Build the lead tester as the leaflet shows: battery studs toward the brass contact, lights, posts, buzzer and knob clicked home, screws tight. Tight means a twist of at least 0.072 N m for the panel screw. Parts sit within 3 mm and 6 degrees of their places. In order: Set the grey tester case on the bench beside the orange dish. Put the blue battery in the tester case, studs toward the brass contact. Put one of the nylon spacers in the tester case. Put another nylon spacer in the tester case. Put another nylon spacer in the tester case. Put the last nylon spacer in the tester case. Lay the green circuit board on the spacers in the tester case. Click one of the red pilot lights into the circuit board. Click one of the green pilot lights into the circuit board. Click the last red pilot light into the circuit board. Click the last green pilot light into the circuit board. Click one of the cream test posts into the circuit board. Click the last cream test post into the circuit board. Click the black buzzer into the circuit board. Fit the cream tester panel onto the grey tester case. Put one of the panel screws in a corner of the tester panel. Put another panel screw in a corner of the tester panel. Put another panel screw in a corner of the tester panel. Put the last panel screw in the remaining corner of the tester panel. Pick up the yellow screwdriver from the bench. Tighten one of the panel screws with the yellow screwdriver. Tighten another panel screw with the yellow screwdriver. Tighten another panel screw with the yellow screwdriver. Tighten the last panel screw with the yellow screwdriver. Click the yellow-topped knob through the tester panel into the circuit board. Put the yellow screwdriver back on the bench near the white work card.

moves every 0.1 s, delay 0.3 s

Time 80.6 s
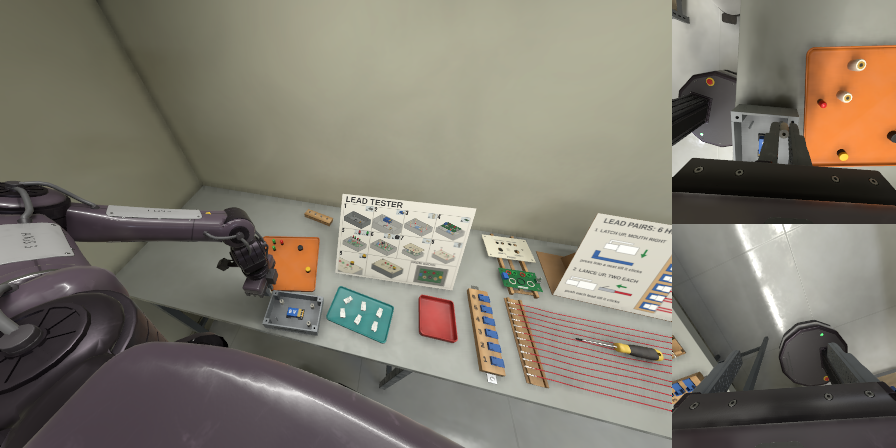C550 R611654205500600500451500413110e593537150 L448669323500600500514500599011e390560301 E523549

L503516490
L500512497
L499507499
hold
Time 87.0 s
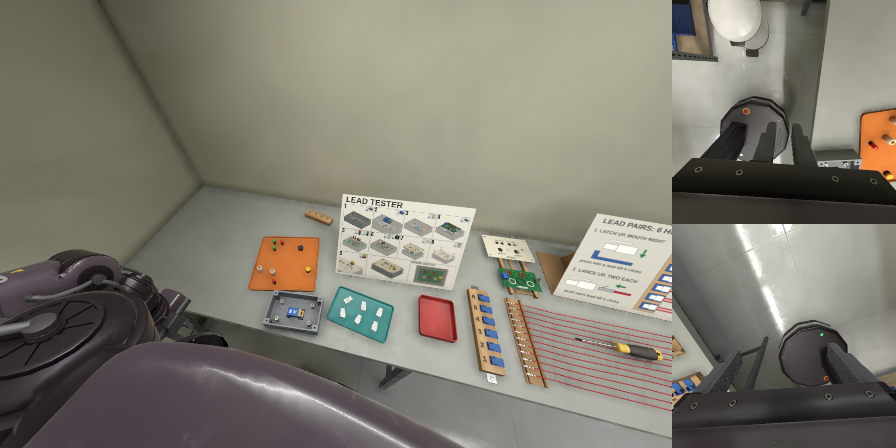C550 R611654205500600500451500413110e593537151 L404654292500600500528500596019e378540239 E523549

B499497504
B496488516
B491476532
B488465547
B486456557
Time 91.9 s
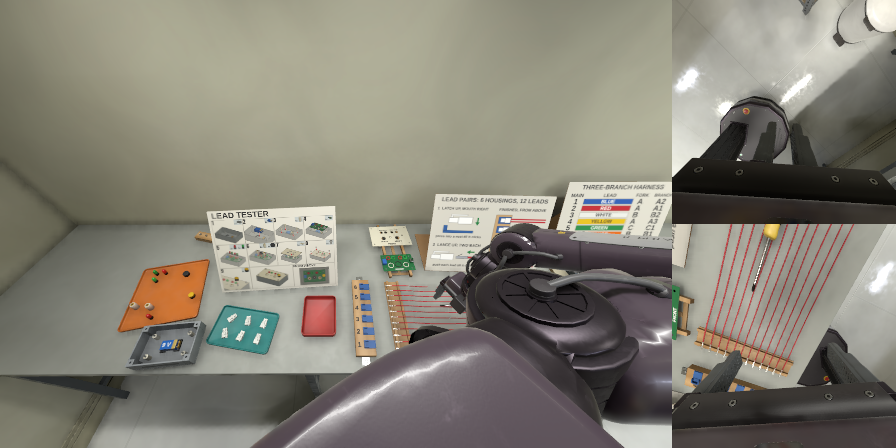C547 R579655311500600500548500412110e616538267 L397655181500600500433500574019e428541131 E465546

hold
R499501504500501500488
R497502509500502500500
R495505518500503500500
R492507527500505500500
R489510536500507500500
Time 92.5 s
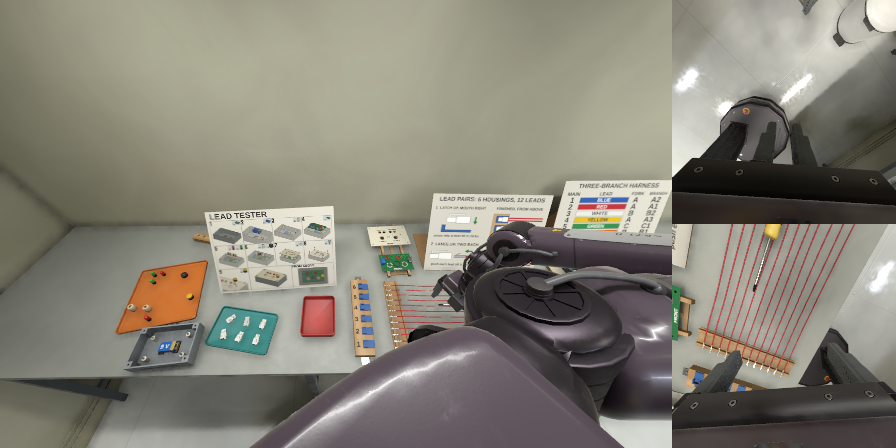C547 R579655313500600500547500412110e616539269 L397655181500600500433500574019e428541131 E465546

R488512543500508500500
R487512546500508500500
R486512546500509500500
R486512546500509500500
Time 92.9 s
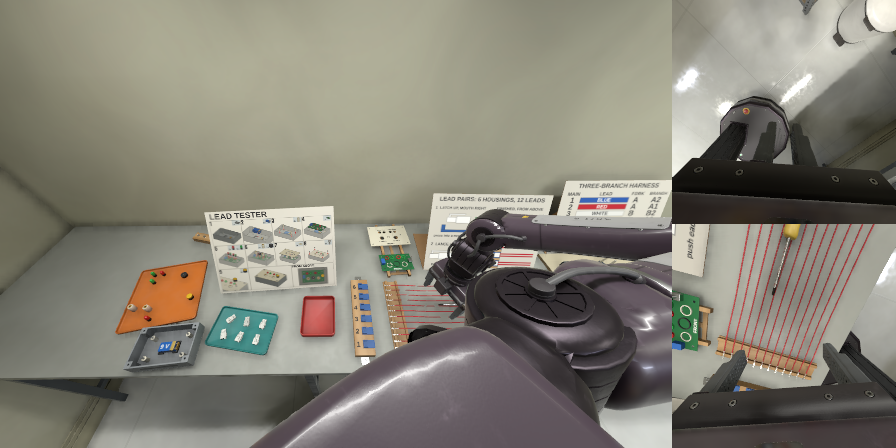C547 R575659326500600500539500408098e615544281 L397655181500600500433500574019e428541131 E465546

R485512546501509500500
R485512546501509500500
R486512546501508500500
R487511545501508500500
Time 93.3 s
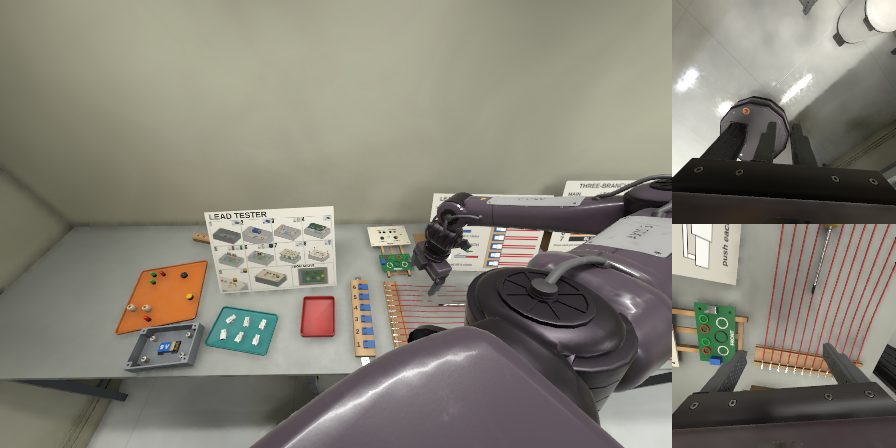C547 R569665347500600499526499404098e610552299 L397655181500600500433500574019e428541130 E465546

R488511542500508500500
R490513534500507500500
R492514525501505500500e477509520
R496512513
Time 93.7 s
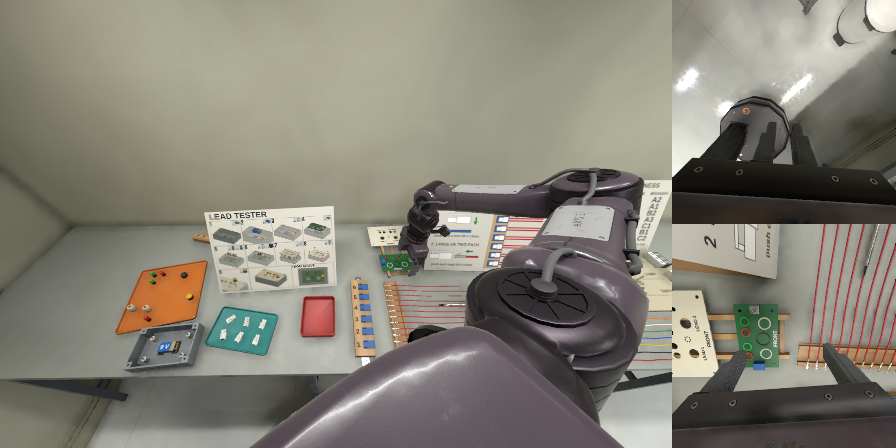C547 R563671367500600499513500401098e599559315 L397655181500600500433500574019e428541130 E465546

R500508504
R502505499
hold
hold
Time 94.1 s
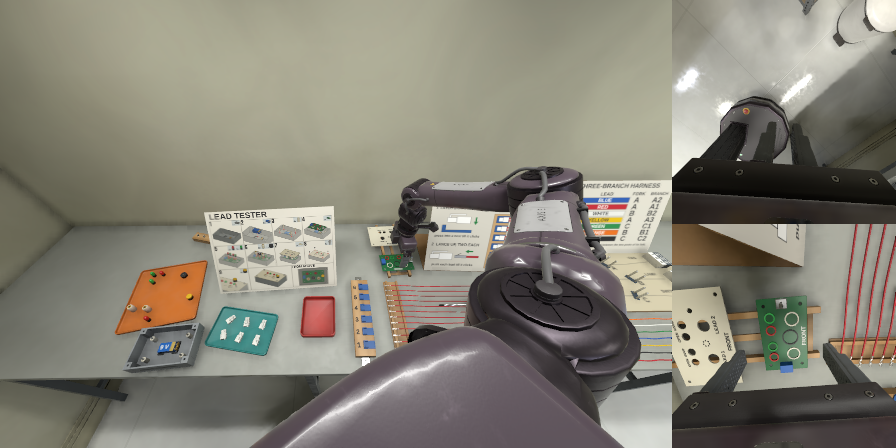C547 R560676377500600500507500400098e590564323 L397655180500600500433500574019e429541130 E465546

hold
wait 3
R500499500
R500499500500501500500
hold
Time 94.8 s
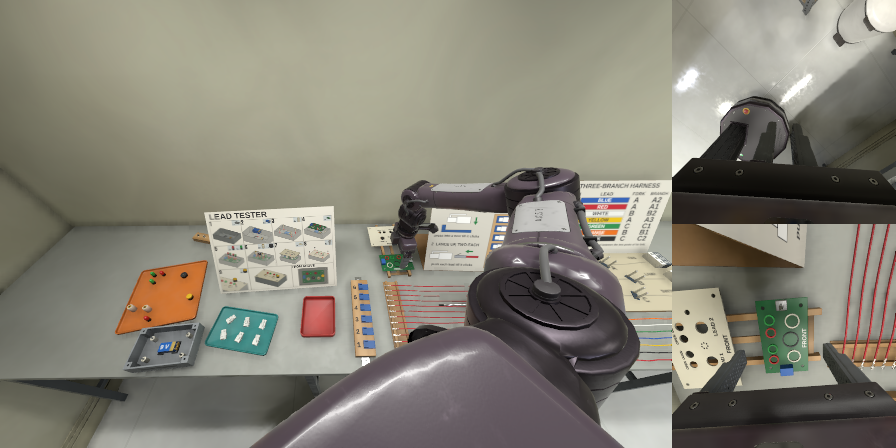C547 R560677377500600500507500400098e589564324 L397655180500600500433500574019e428541130 E465546

hold
R500503498
R501507498
R501513498
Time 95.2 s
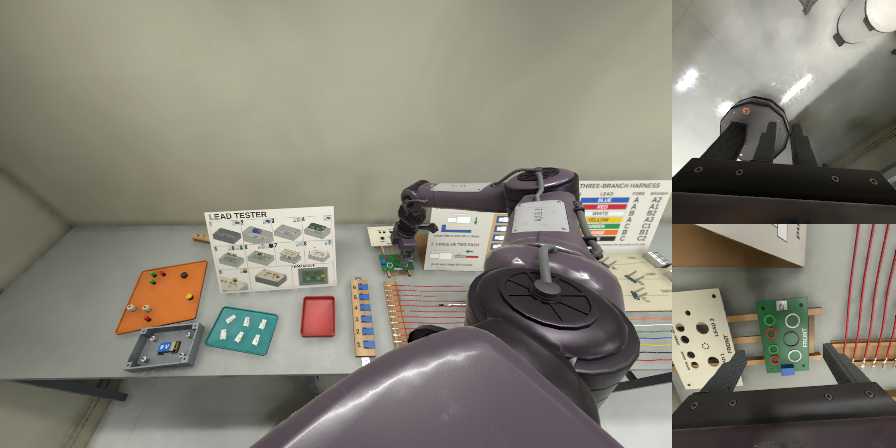C547 R560677377500600500507500400098e589564324 L397655180500600500433500574019e428541130 E465546

R502517498
R501519499
R501518499
R500514499
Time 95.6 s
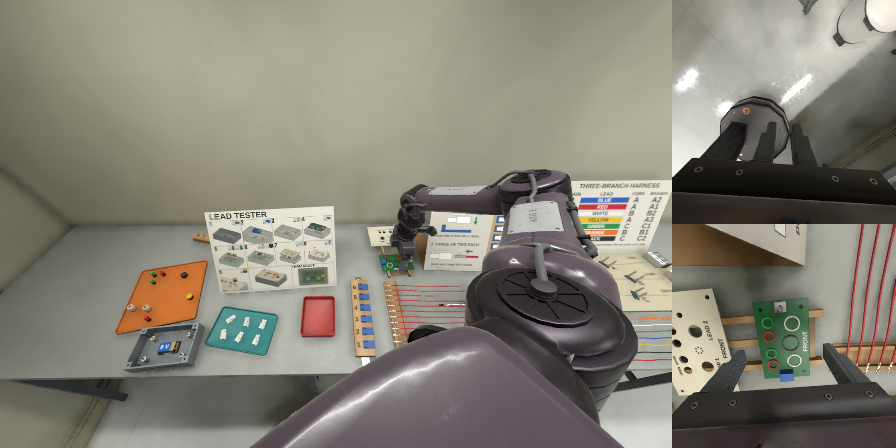C547 R560682377500600500507500400098e587566325 L397655180500600500433500574019e428541130 E465546

R500509499
hold
R501500499
R501499499501500499469
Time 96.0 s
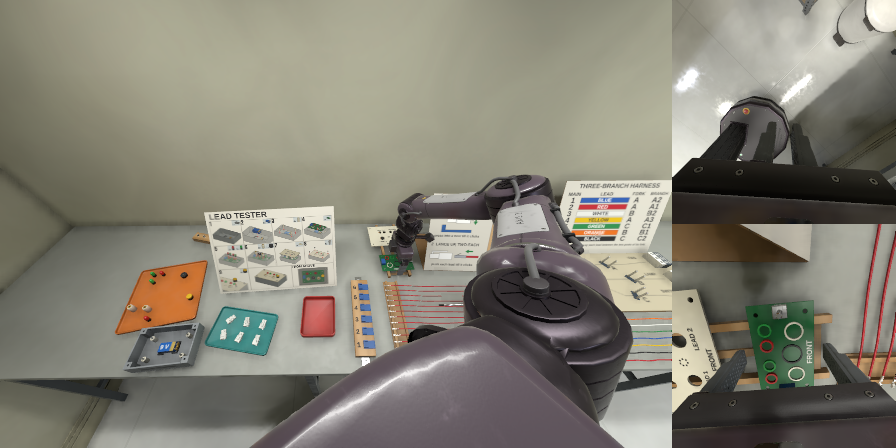C547 R560689377500600500507500400098e584569326 L397655180500600500433500574019e428541130 E465546

hold
R500499499500500500500
hold
hold
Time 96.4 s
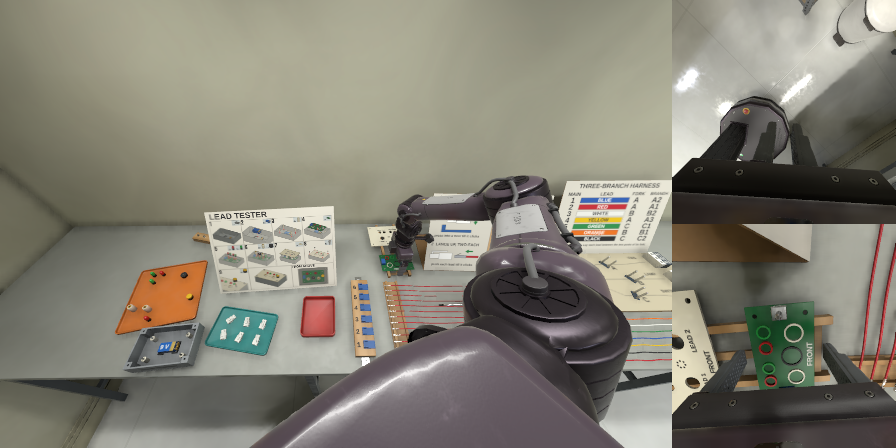C547 R560690377501600500507500400098e584570326 L397655180500600500433500574019e428541130 E465546

hold
hold
hold
hold
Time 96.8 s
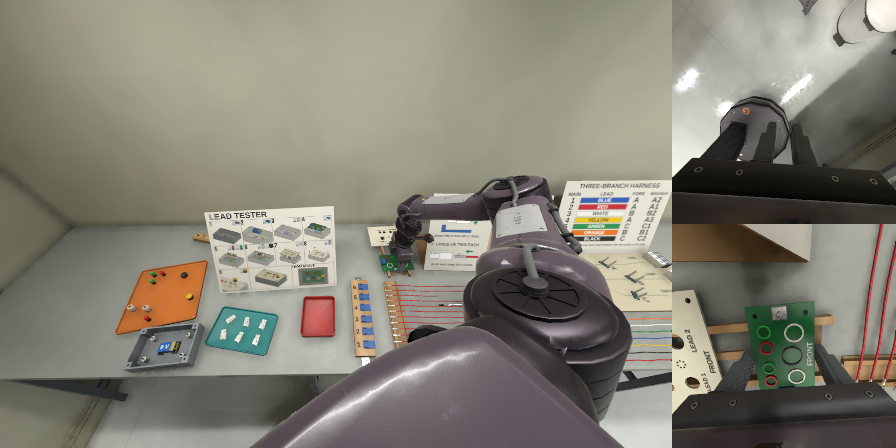C547 R560690377500600500507500400076e584570326 L397655180500600500433500574019e428541130 E465546

hold
E507500
E529502
E561505
E594508
E619510
E632511
E631511
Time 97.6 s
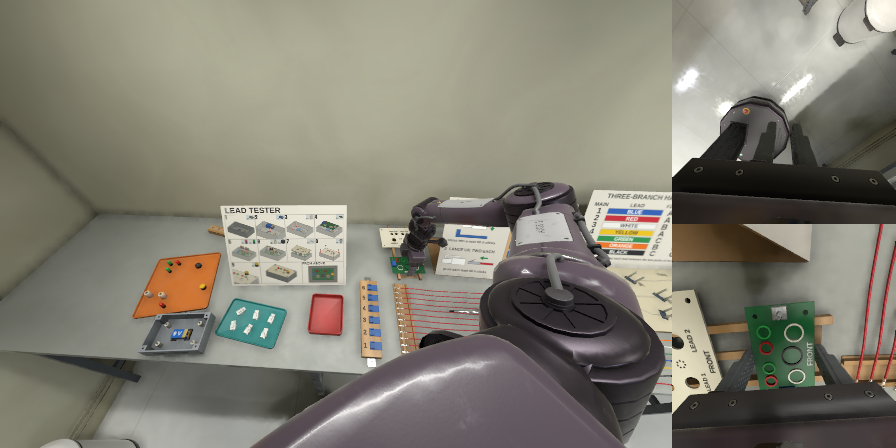C547 R576690369500600500496500400075e594570317 L392655192500600500441500581019e418541138 E471546

E616509
E588507
E553504
hold
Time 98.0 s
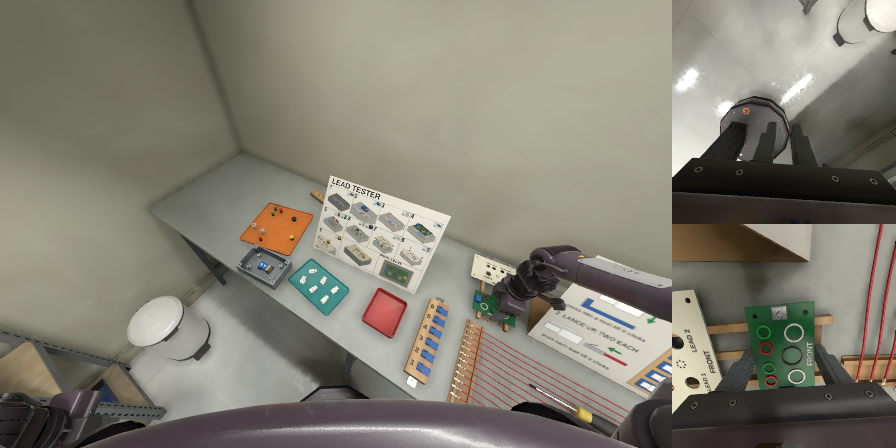C550 R637689310500600500445500417075e626569256 L388654254500600500492500600019e383540194 E502549

hold
hold
hold
hold
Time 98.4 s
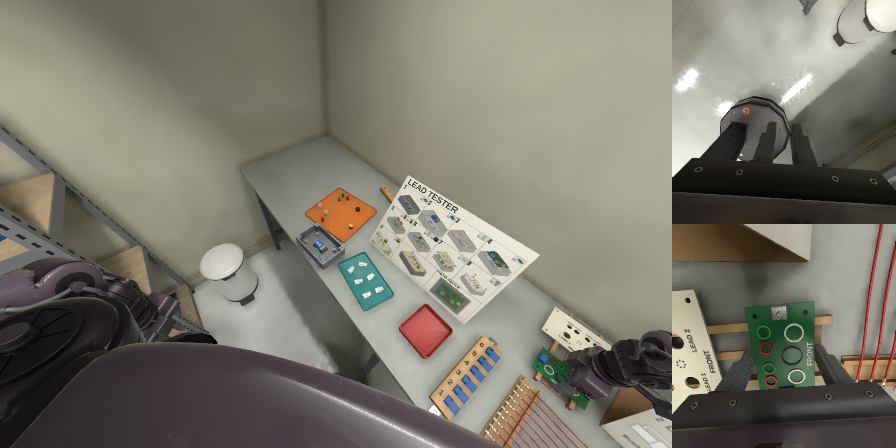C551 R655688265500600500422500437075e628568217 L401654286500600500522500597019e377539231 E520550

hold
R500495500
R500489500
R499479499
R499471499
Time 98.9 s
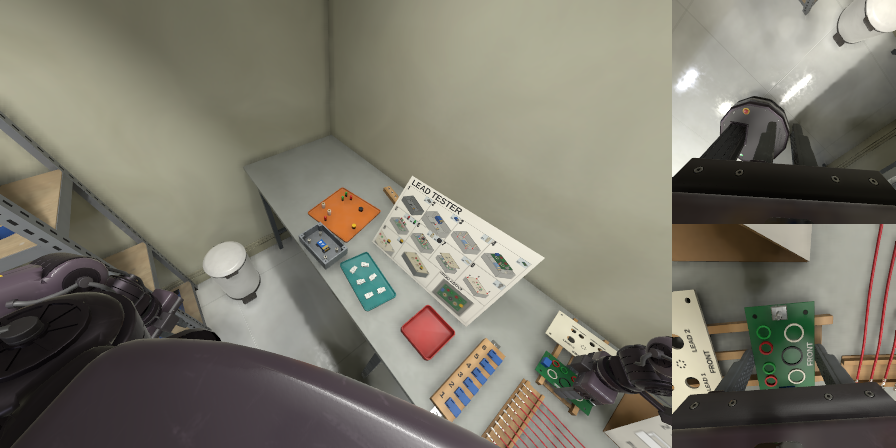C551 R656688264500600500421500438075e627568215 L401654287500600500523500597019e377539233 E520550

R499468500
R499470500
R500477499
R500486499
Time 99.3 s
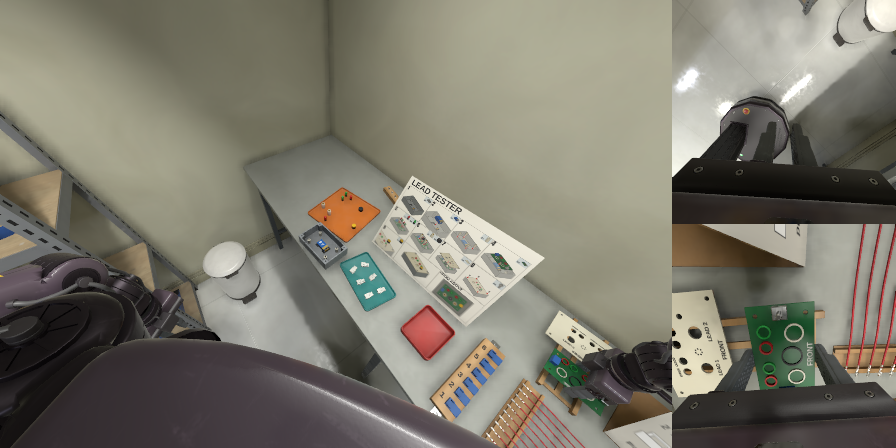C551 R656678264501600500421500438075e628565211 L401654287500600500523500597019e377539233 E520550

R499493500
hold
hold
hold
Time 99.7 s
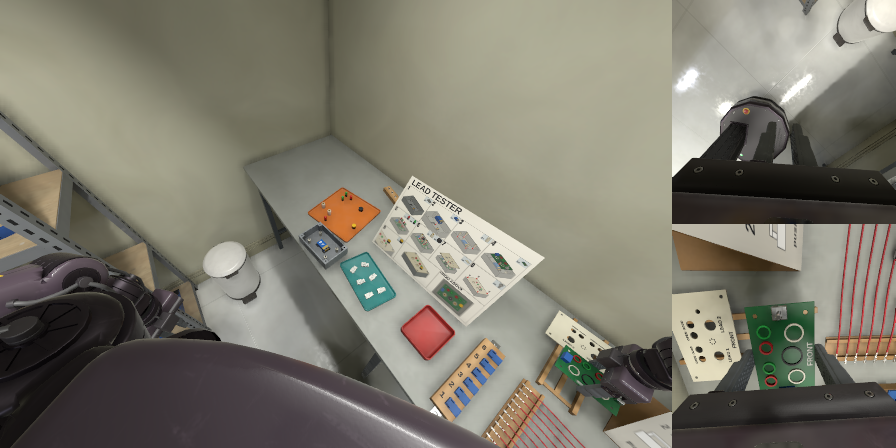C551 R656670264500600500422500438075e628561207 L401654287500600500523500597019e377539233 E520550

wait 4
B501503498
B505513491
R499499499 B510526482
B515538474
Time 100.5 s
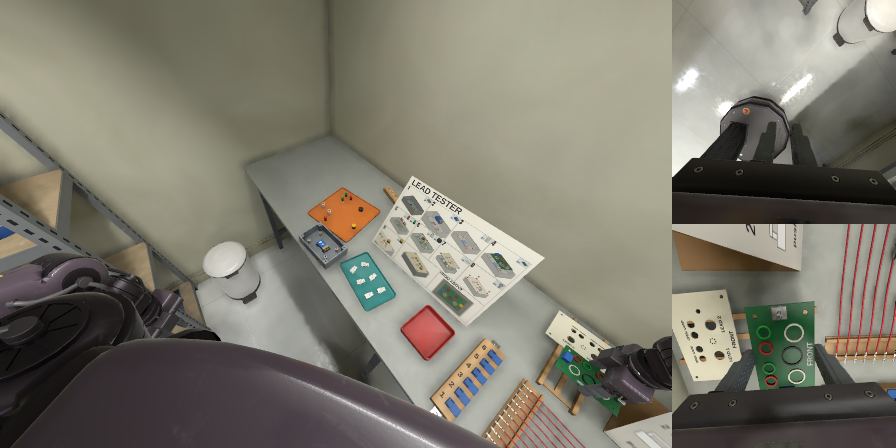C551 R655670264500600500421500438075e628561207 L401654287500600500523500597019e377539233 E520550

B519547469
B522553465
B522553464
B520549466
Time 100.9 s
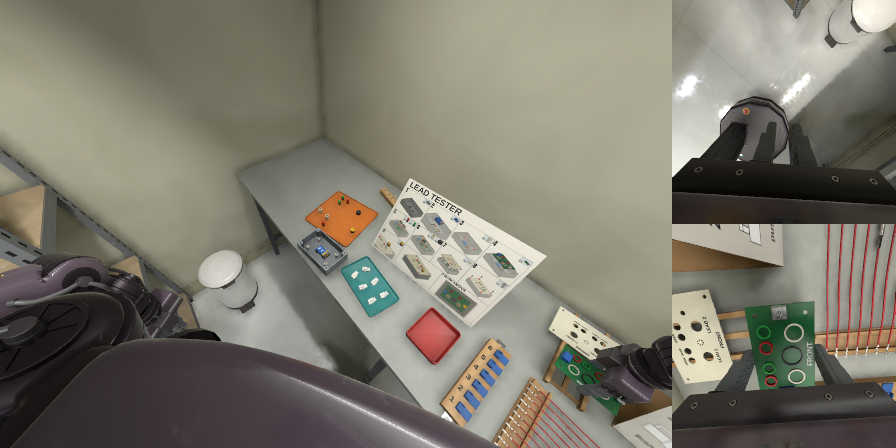C551 R655670264500600500422500438075e627561208 L400654288500600501523500597019e376539234 E520550

B517542471
B513533477
B508520486
B504508494
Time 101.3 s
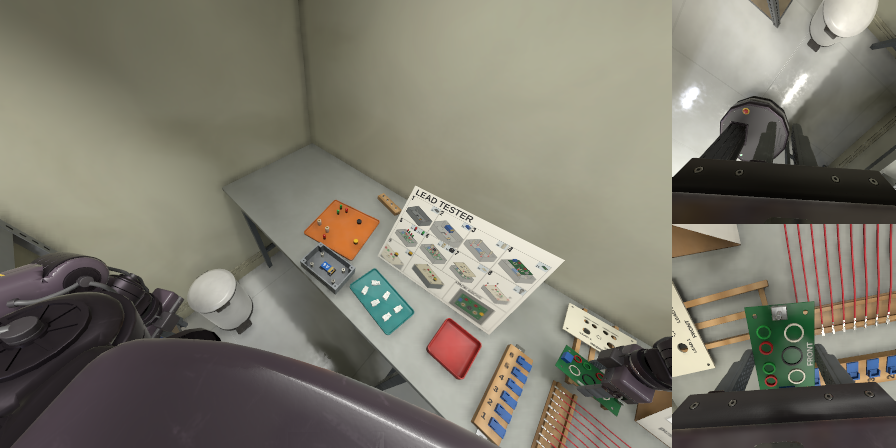C551 R656669263501600499422500438075e632561206 L402654287500600500523500597019e381539229 E520550

B507506495
B516512489
B527521481
B536529475
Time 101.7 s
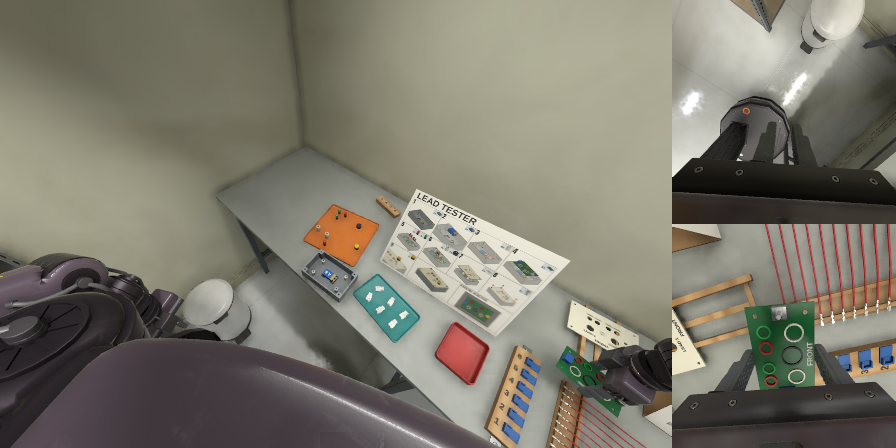C551 R656669263501600500421500438075e629561206 L402654287500600500523500597019e379539231 E520550

B543535471
B546537469
B547537468
B544534469
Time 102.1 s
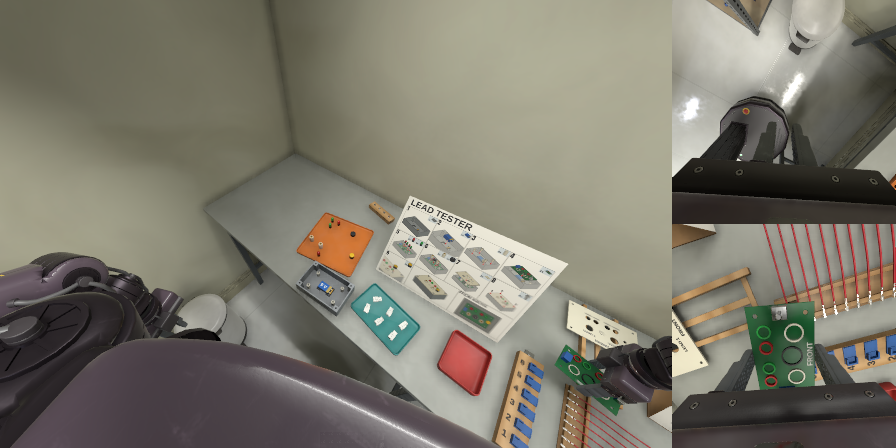C551 R655670265500600500421500438075e629561207 L401654288500600501523499597019e378539230 E520550

B539530472
B532525478
R500499497 B523518484
B512509492
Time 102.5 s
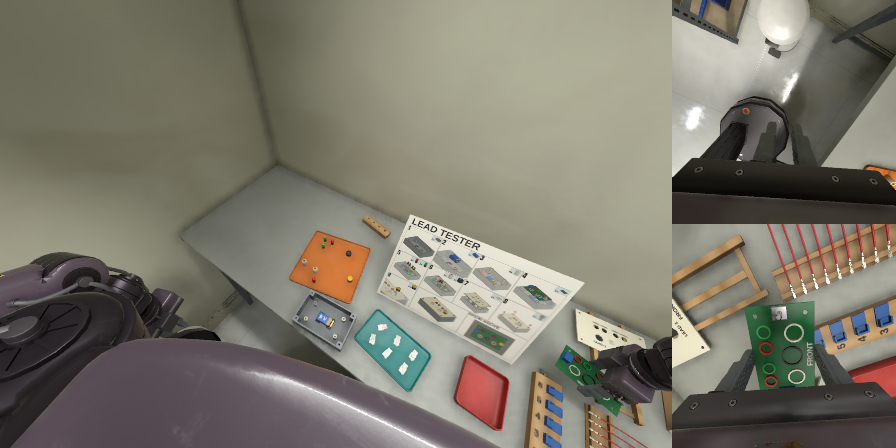C551 R656670263501600499421500438075e630561205 L401654287500600500523500597019e379539228 E520550

hold
hold
hold
hold
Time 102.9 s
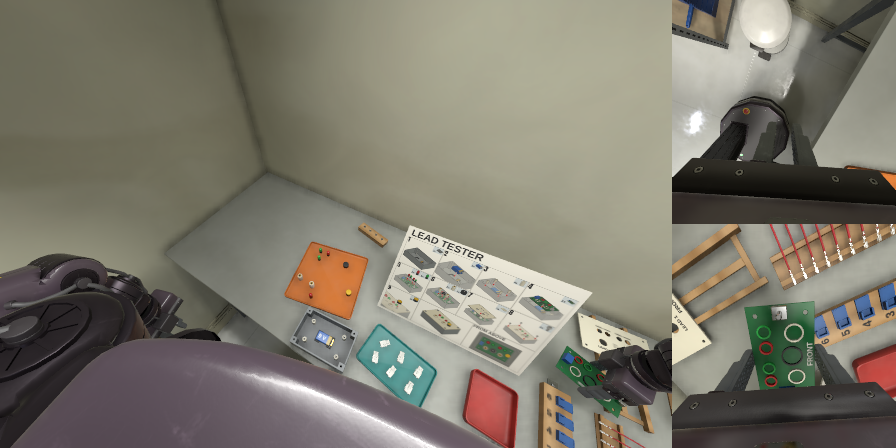C552 R656669262501600499421500438075e629561204 L401654286500600500523500597019e378539230 E520550

hold
hold
hold
hold
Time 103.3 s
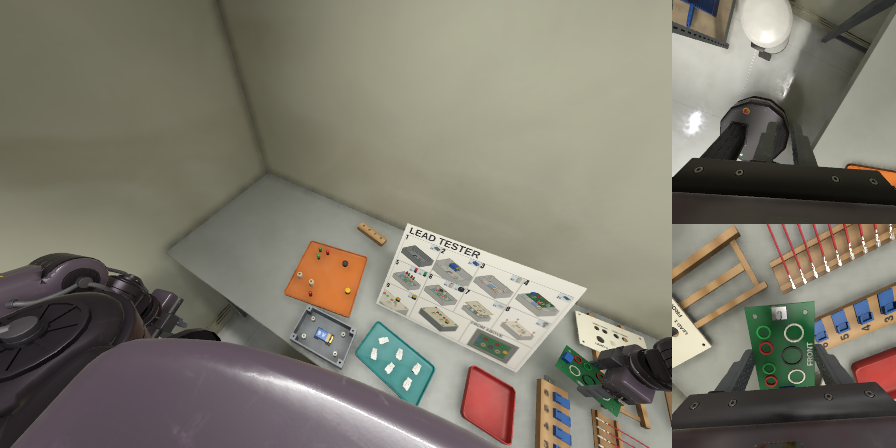C551 R655670264500600500421500438075e628561208 L401654288500600501523500597019e377539233 E520550

hold
hold
R495498498
R490496496500499500500
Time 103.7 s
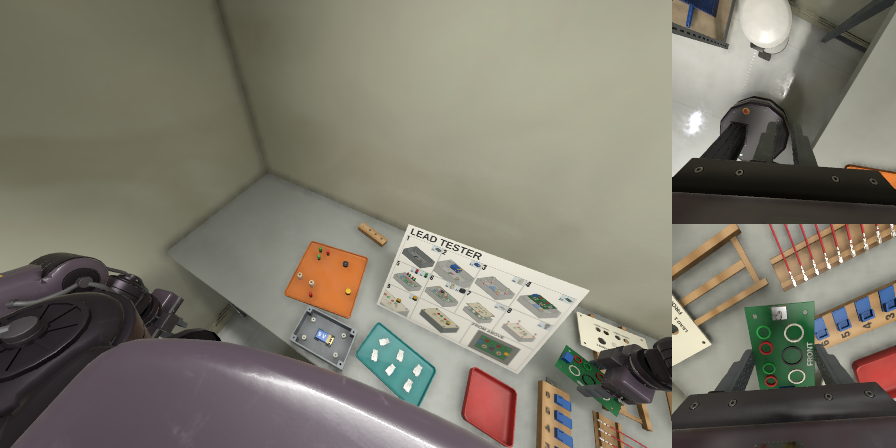C551 R656670263500600500421500438075e628561207 L401654287500600500523500597019e378539233 E520550

R482493491
R474491488500498500500
R464490486500497501500
R456490487500497501500
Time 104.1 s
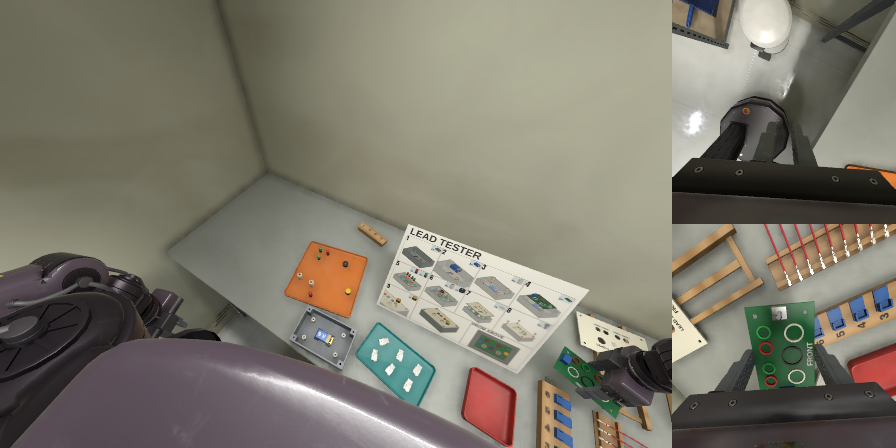C551 R653669262500600500422500437075e628560205 L401654287500600500523500597019e377539233 E520550

R452493494500497500500
R450497502500496500500
R449500507500496501500
R449501510500496501500
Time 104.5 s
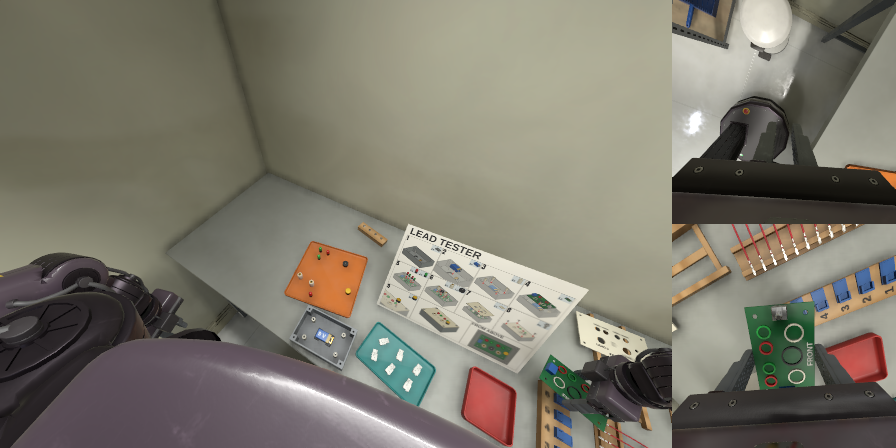C551 R636665257500600500425500434075e626557196 L401654287500600500523500597019e377539233 E520550

R450502511500496500500
R450502511500496500500
R450502511500496501500
R450502511500496501500e502511533
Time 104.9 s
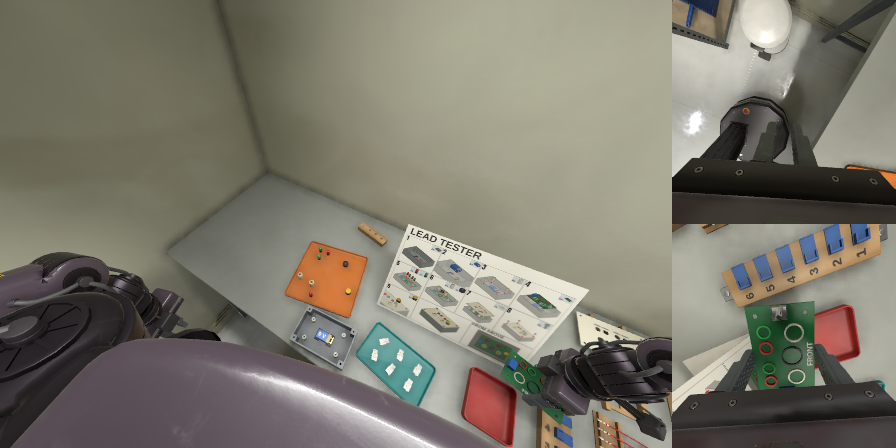C551 R614665261500600500429500430075e627558197 L401654287500600500523500597019e378539233 E520550

R450502511500496500500e501512538
R451501512500496500500e498515541
R451502511500496500500e494518543
R450502510500496500500e490518546
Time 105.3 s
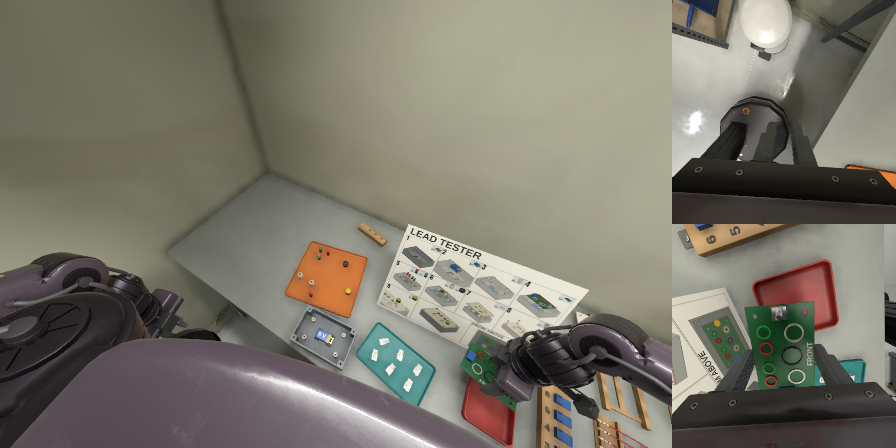C551 R592666266500600500433500426075e628563209 L401654287500600500523500597019e378539233 E520550

R451502510500496500500e486518548
R451502511500496500500e481518549
R450502511500496501500e476513551
R450502511500496501500e471505554
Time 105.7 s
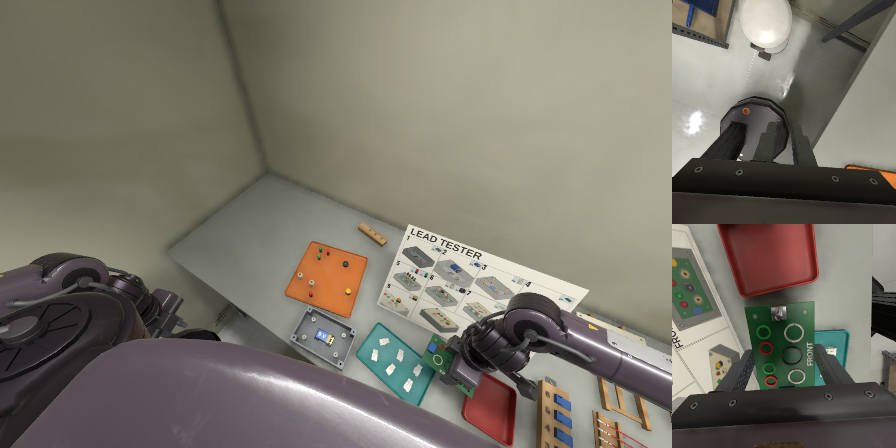C551 R569667271500600500438500422075e626571229 L401654287500600500523500597019e378539233 E520550

R451502511500496500500e466500555
R451502511500496500500e460497553
R451502510500496500500e457497547
R451501510501496500500e454496541
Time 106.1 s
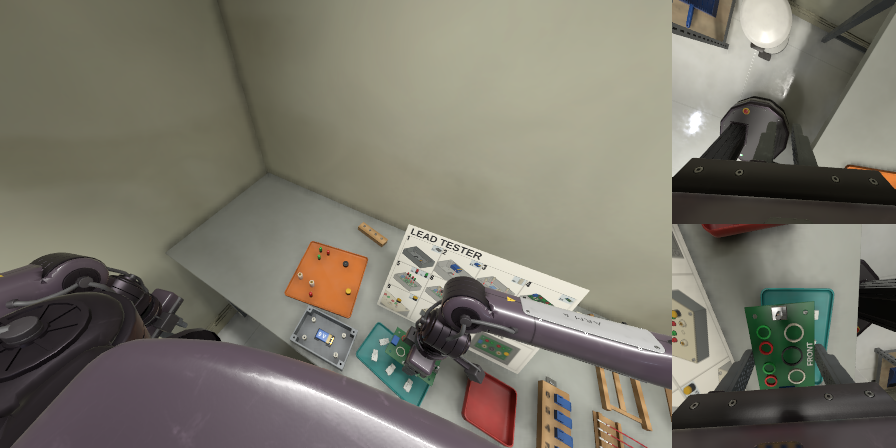C551 R547669277500600500443500418075e615576252 L401654287500600500523500597019e378539232 E520550

R452501511501496501500e452496534
R452502511500496501500e452502526
R452502511500496500500e448498524
R451501510500497500500e447494521
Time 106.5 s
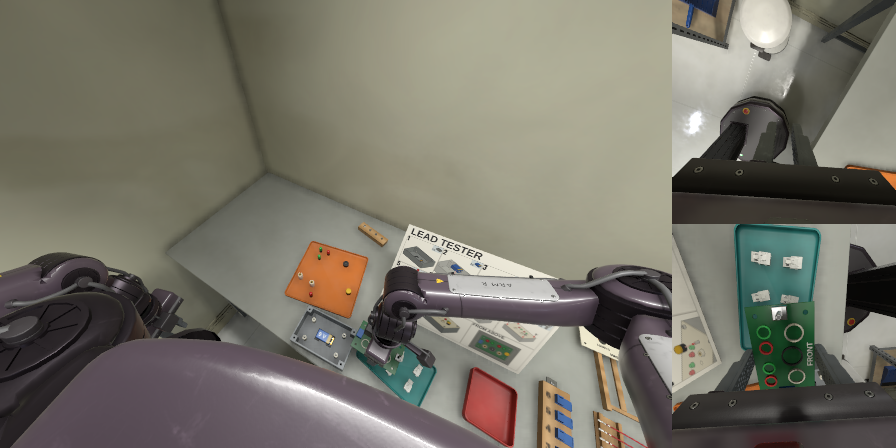C551 R523670283500600500449500414075e591574277 L402654287500600500523500597019e378539232 E520550

R454501510501497501500e451497514
R458503509501496501500e458504507
R469510506
R481516503500499501500e479515497
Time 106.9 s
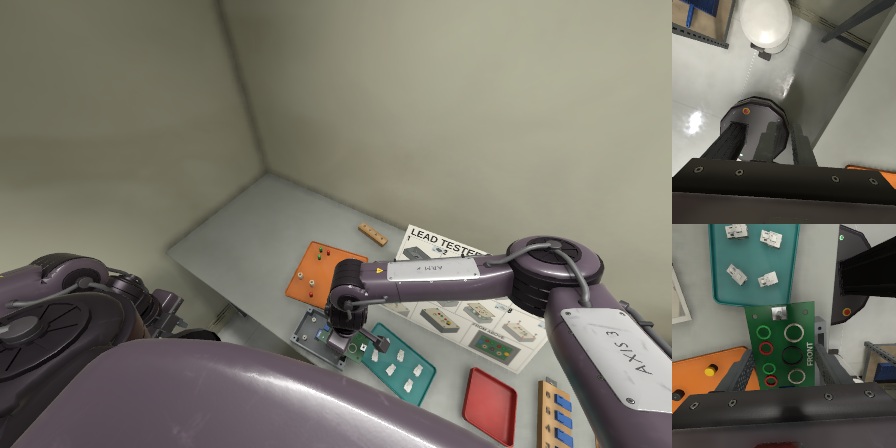C551 R504671287500600499453500412075e574574284 L402654287500600500523500597019e378539232 E520550

R493515501e489514496
R500510500e496510497
R501505499e497504499
hold
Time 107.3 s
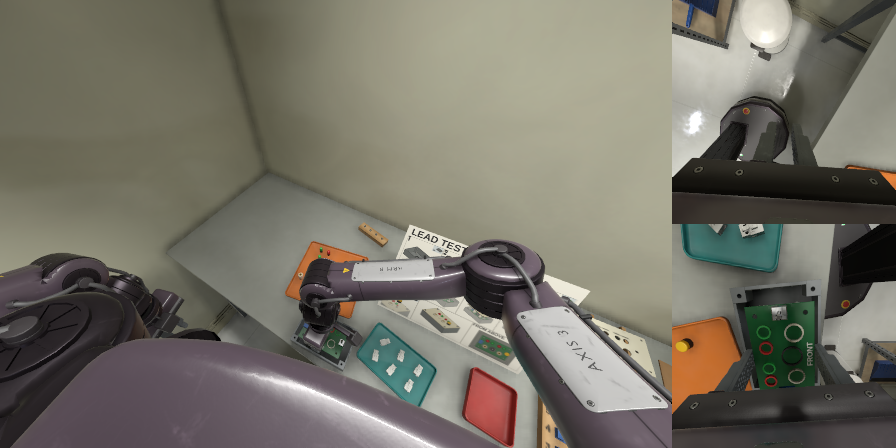C551 R492677290500600499456499410075e560578285 L402654287500600500523500597019e379539232 E520550

hold
hold
hold
hold
R502499499
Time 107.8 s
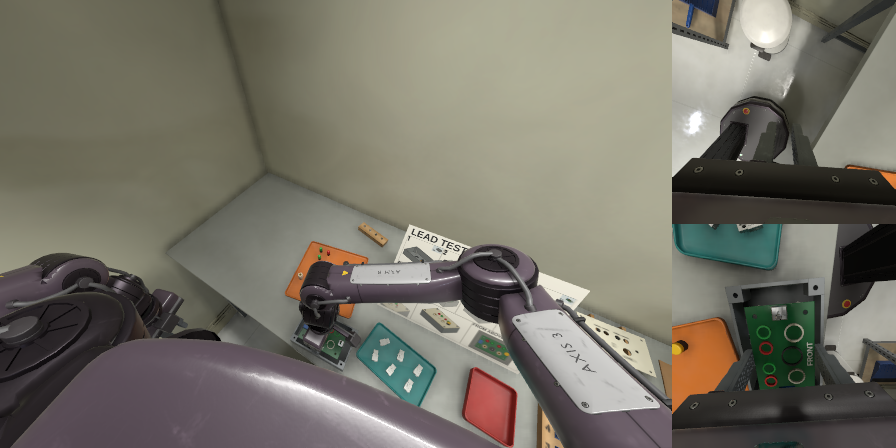C551 R491679290500600500456500410075e559580285 L402654287500600500523500597019e379539232 E520550

hold
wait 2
R501501499500500499500
R502503500
R501504501
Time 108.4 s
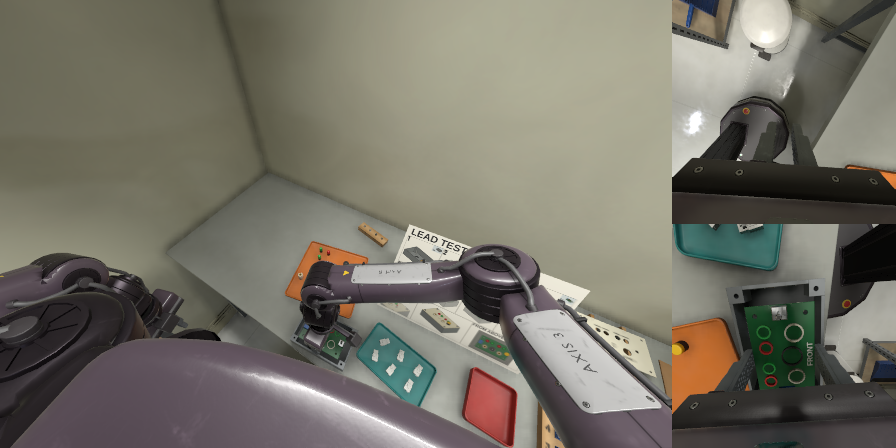C551 R492679290499600500456500410075e559579285 L402654287500600500523500597019e379539232 E520550

R501504500501500500500
R501504499
R501505499
R500505499
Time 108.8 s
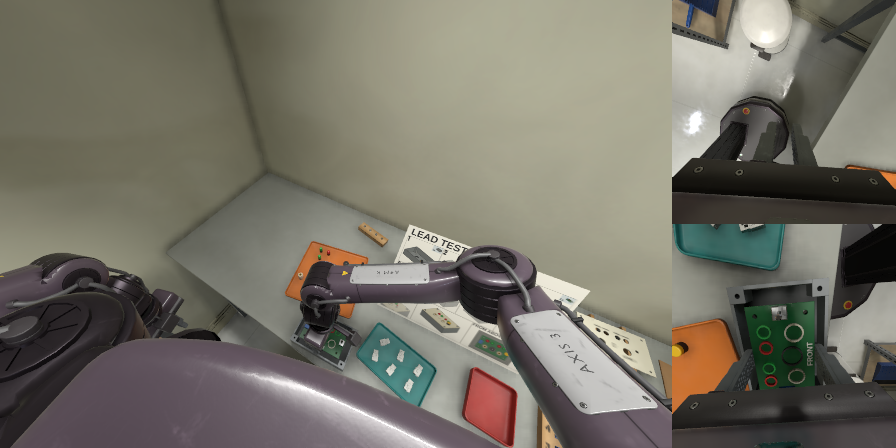C551 R492680291500600500456500410075e559580284 L402654287500600500523500597019e379539232 E520550

R500505499
R501505498
R501505498
R501504499
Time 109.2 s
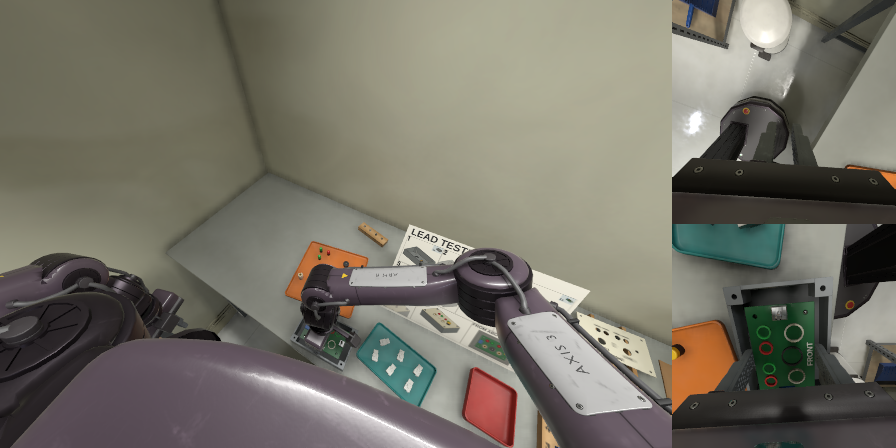C551 R492683291501600500456501410075e558581284 L402654287500600500523500597019e379539232 E520550

R501503499
R500502499
hold
hold
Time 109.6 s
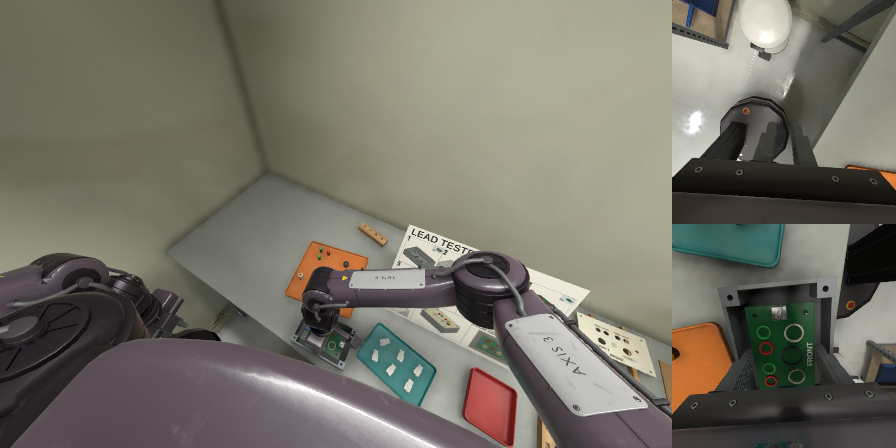C551 R492685291500600500456501410075e558582283 L402654287500600500523500597019e379539232 E520550

R501500499500500500514
R501500499500500500505
hold
hold
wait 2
